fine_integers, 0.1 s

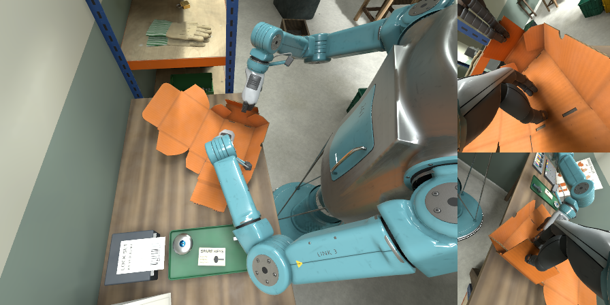R 437 -89 123, 14 -17 -97, -2 98 -18, 0, tips 14 35 123, 19 48 124, 6 48 125. L 474 49 18, 15 1 -99, -16 99 -2, 49, tips 15 -15 125, 21 -79 126, 4 -79 126. Base. Camera 342 406 684, 15 -47 -87, -94 -34 2
43719,-8901,12313,-465,29889,-2644,0,1447,3500,12272,1942,4777,12423,582,4830,12478,47383,4900,1845,-2496,29849,-65,4900,1522,-1487,12454,2108,-7855,12577,447,-7921,12560,0,0,0

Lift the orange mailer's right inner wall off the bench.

44408,-9253,13003,-427,29949,-2061,0,1547,3900,12172,1942,4577,12323,582,4630,12378,47405,5261,770,-2501,29889,203,5545,1520,-1117,12436,2203,-8344,12564,446,-7905,12559,-1,1,0
